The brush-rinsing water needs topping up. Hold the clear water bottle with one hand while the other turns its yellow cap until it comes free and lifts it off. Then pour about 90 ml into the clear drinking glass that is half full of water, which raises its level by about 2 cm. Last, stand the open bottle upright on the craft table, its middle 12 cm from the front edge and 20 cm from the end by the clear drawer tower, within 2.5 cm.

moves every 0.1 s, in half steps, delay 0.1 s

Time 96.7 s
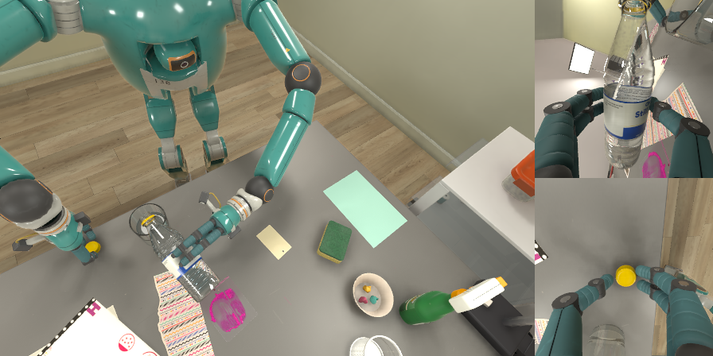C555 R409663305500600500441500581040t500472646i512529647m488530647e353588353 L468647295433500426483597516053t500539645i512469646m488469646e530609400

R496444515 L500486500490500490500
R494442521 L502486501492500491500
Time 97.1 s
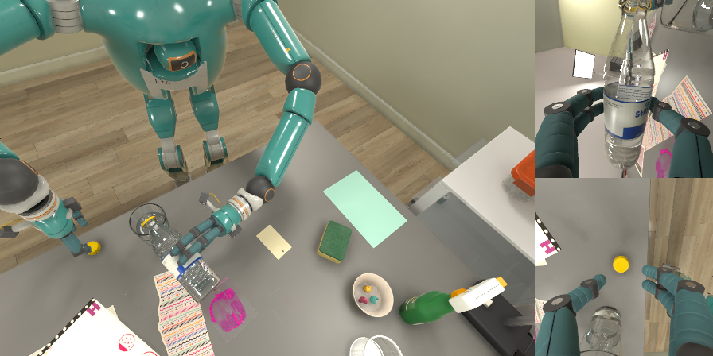C555 R408651309500600500441500581050t500466646i512533647m488534647e349582355 L468645295433500426490599509053t500539645i512469646m488469646e531608400

R494468528 L500492500495500496500
R494478521
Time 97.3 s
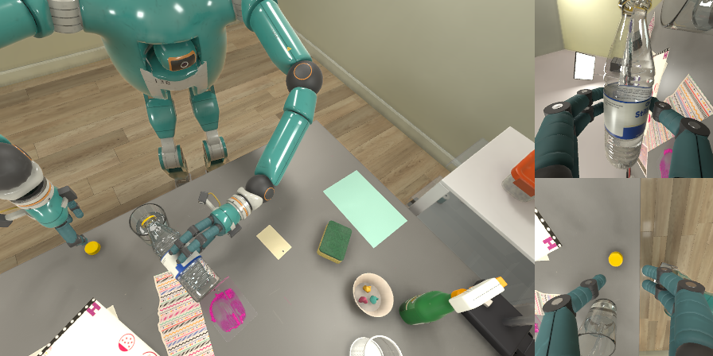C555 R407647312500600500441500581050t500466646i512533647m488534647e346580356 L468644295433500426492599507053t500539645i512469646m488469646e531608400

R498486513
hold
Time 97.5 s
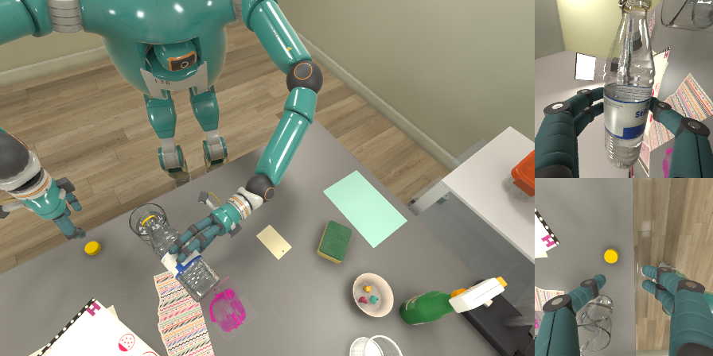C555 R406645314500600500441500581050t500466646i512533647m488534647e345579356 L468644295433499426492599506053t500539645i512469646m488469646e531608400

hold
R499500502 L500498500
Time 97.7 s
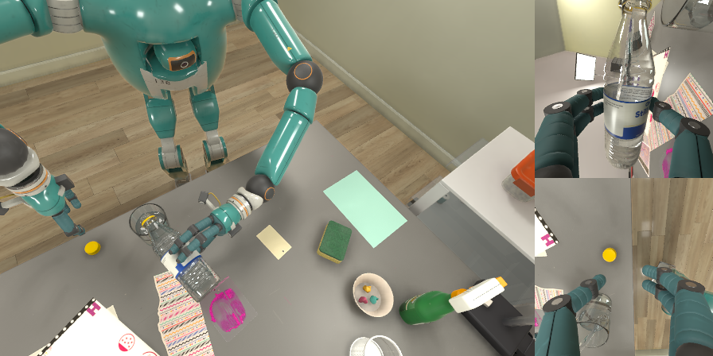C555 R406644314500600500441500581050t500466646i512533647m488534647e345579356 L468644295433499426492599506053t500539645i512469646m488469646e531608400

R499500502
hold
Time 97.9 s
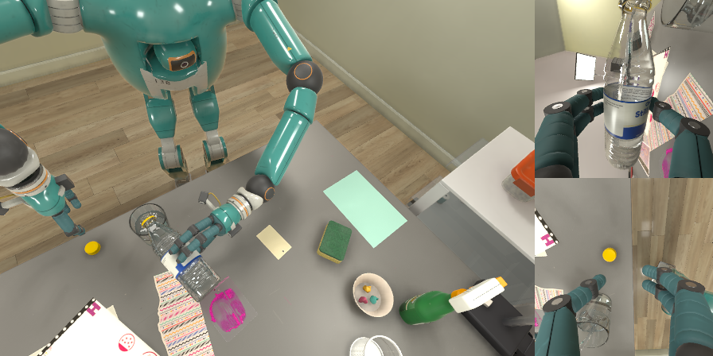C555 R406644314500600500441500581050t500466646i512533647m488534647e345579357 L468644295433499426492599506053t500539645i512469646m488469646e531608400

hold
hold
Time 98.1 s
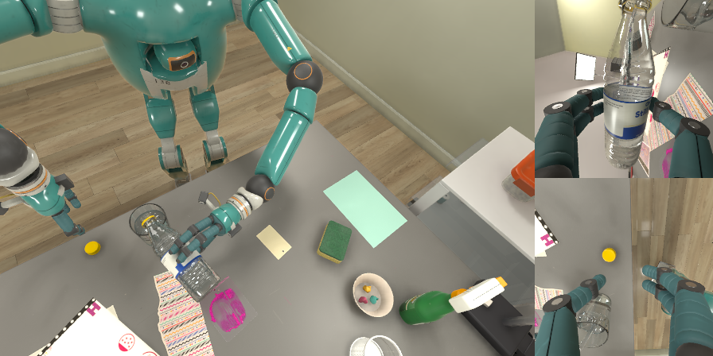C555 R406644315500600500441500581050t500466646i512533647m488534647e345579357 L468644295433499426492599506053t500539645i512469646m488469646e531608400

hold
hold
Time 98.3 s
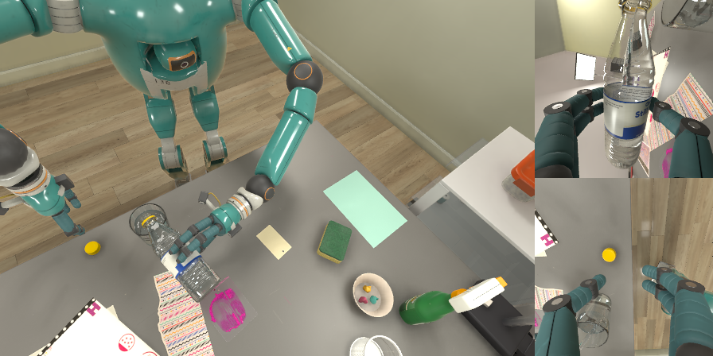C555 R406645314500600500441500581050t500466646i512533647m488534647e345579357 L468644295433499426492599506053t500539645i512469646m488469646e531608400

hold
L500496500498500496500
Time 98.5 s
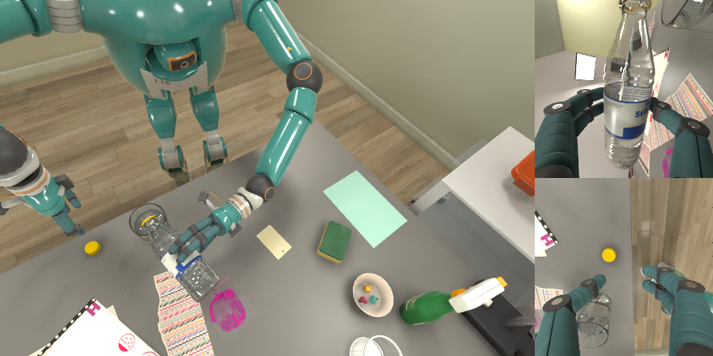C555 R406645314500600500441500581050t500466646i512533647m488534647e345579357 L468644295433499426492599506053t500539645i512469646m488469646e531608400

L500492500496500495500
hold
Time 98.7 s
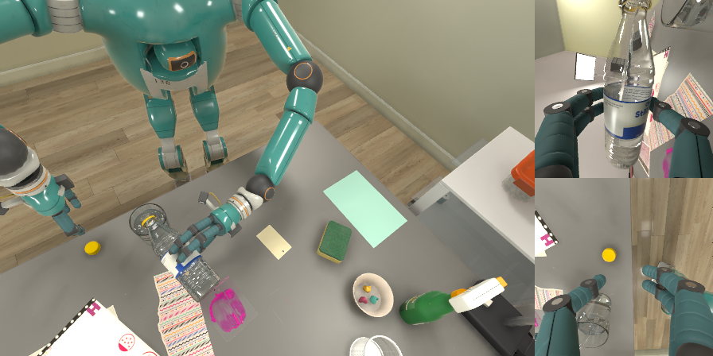C555 R406645314500600500441500581050t500466646i512533647m488534647e345579357 L468643295433500426494600506053t500539645i512469646m488469646e532607400

L499494502497500498500
hold
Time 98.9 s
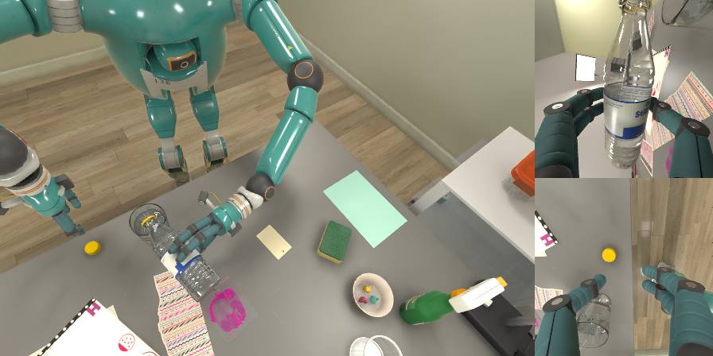C555 R406645315500600500441500581050t500466646i512533647m488534647e345579357 L468643295433500426495600505053t500539645i512469646m488469646e532607400

hold
hold
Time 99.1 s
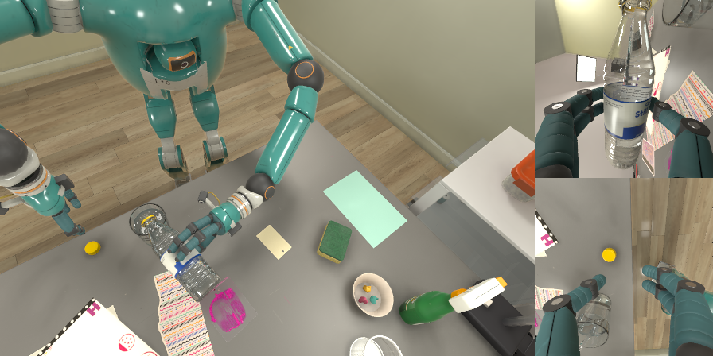C555 R406645314500600500441500581050t500466646i512533647m488534647e345579357 L468642295433500426495600504053t500539645i512469646m488469646e532607400

L500500500502500501500
L500506500505500504500
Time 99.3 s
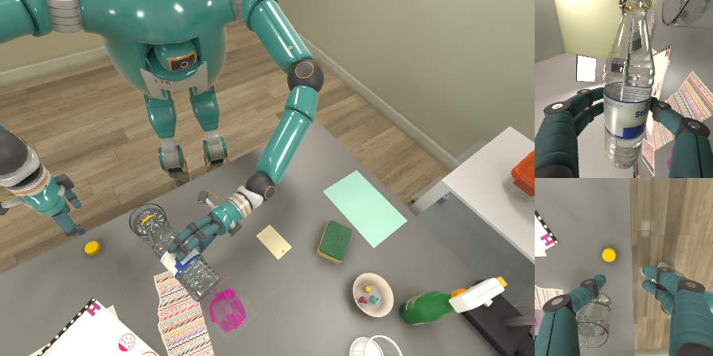C555 R406645315500600500441500581050t500466646i512533647m488534647e345579357 L468642295433500426495600504053t500539645i512469646m488469646e532607400

L500512500508500509500
L499520502515500516500
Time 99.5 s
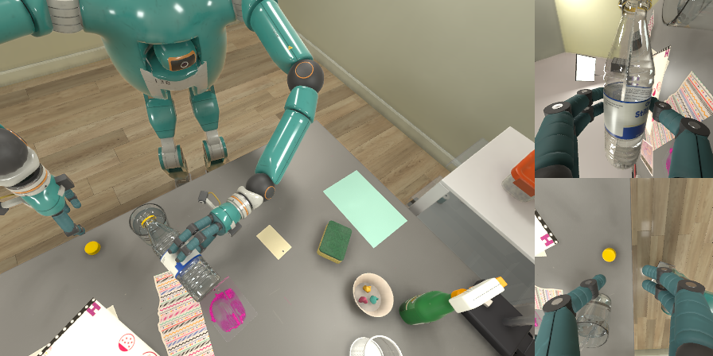C555 R406645315500600500441500581050t500466646i512533647m488534647e345579357 L468643295433500426493600506053t500539645i512469646m488469646e531608400

L499520502520500523500
L499504504522500527500
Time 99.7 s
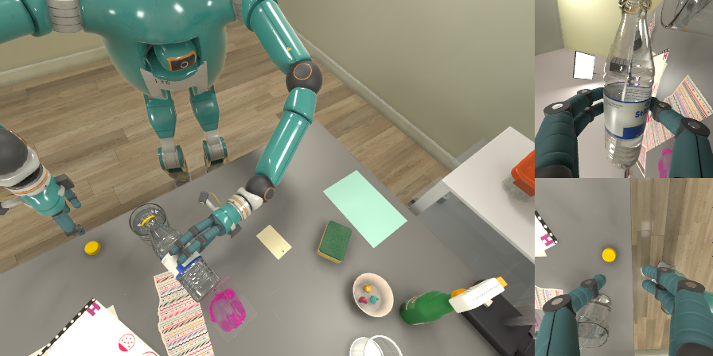C555 R406645314500600500441500581050t500466646i512533647m488534647e345579357 L468646296433500426486598513053t500539645i512469646m488469646e530609400

L500486507524500528500
L513478520521498529500
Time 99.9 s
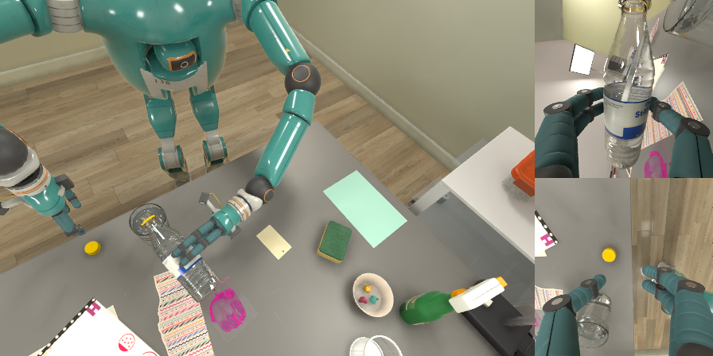C555 R406645314500600500441500581050t500466646i512533647m488534647e345579357 L468646296433499426476595521053t500539645i512469646m488469646e531608400

L526482535521494529500e547490528
L540488550521492529500e560492543
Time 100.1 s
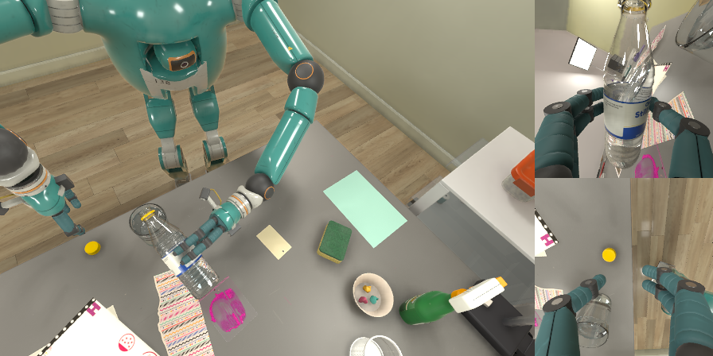C555 R406645314500600500441500581050t500466646i512533647m488534647e345579356 L470644299434498425465589529053t500539645i512469646m488469646e536607403

L547484561518492529500e567494554
L556488572518494529500
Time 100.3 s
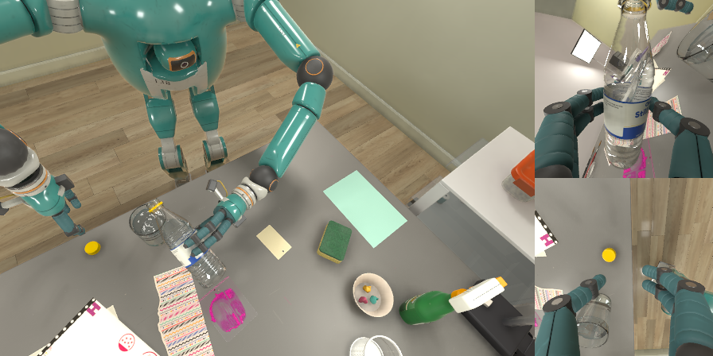C555 R406644314500600500441500581050t500466646i512533647m488534647e345579357 L475642304437497422455582534053t500539645i512469646m488469646e544607409

L561490579518494529500
L565490580517494528500
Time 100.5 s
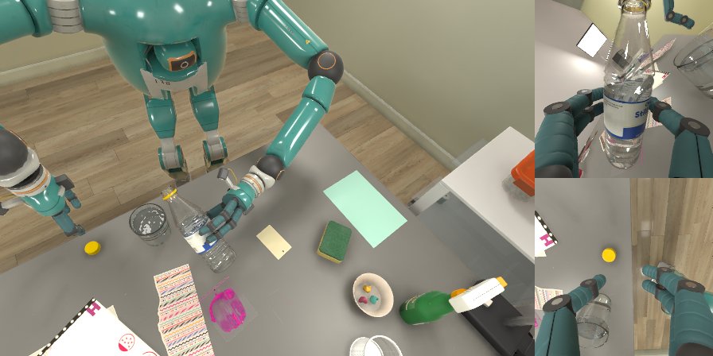C555 R406645314500600500441500581050t500466646i512533647m488534647e345579356 L481641312440496420445574539053t500539645i512469646m488469646e551606417

L564492581516494525500
L564494581515494524500e549474575
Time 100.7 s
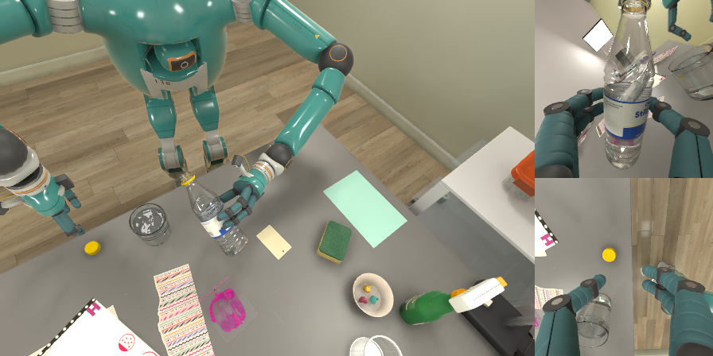C555 R406644315500600500441500581050t500466646i512533647m488534647e345579356 L488641321442496418437565542053t500539645i512469646m488469646e558604426

L564496581515494524500e543470575
L567498581515496524500e538472576
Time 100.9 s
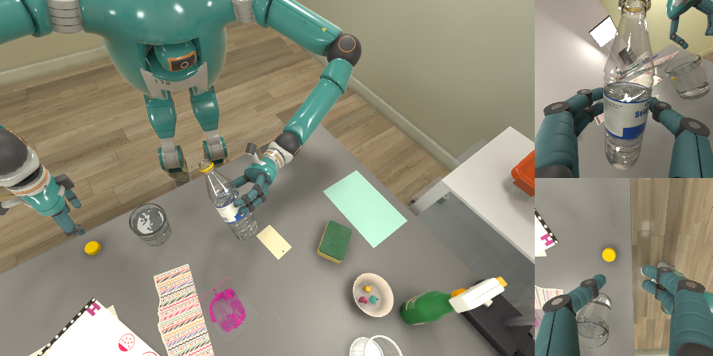C555 R406644314500600500441500581050t500466646i512533647m488534647e345579357 L495640330445495417430557543053t500539645i512469646m488469646e563601434

L565500580515496524500e532472577
L565498580515494524500e526468575
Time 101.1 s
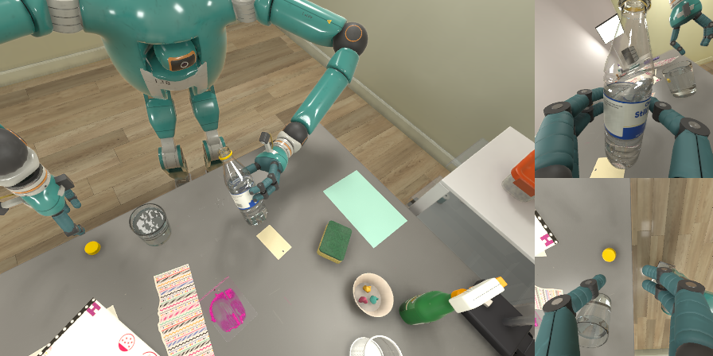C555 R406645315500600500441500581050t500466646i512533647m488534647e345579357 L503640339447496415424547545053t500539645i512469646m488469646e566598443

L564502581516494525500e520468573
L566506582516494525500
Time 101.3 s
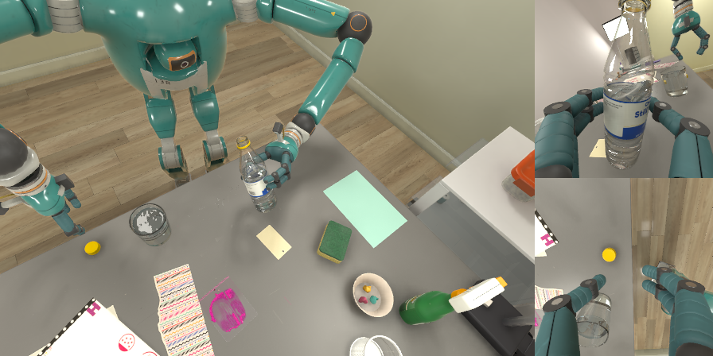C555 R406645315500600500441500581050t500466646i512533647m488534647e345579356 L510640348450496414419537545053t500539645i512469646m488469646e569594451

L565504580515494526500
L562508577518494529500
